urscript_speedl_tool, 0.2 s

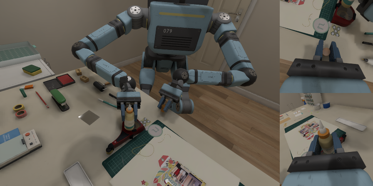R -14 390 359, 10 14 -98, -99 0 -11, 34. L 135 441 466, -47 61 -64, -80 0 59, 20. Camera 493, 4 61 79, 100 -6 0

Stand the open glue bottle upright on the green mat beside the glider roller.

speedl(in_tool([0.002, 0.038, 0.102, -0.70, 0.00, 0.10]), a=5) # right
rq_move(188) # right
speedl(in_tool([-0.073, -0.013, 0.043, 0.02, 0.00, -0.02]), a=5) # left
rq_move(254) # left
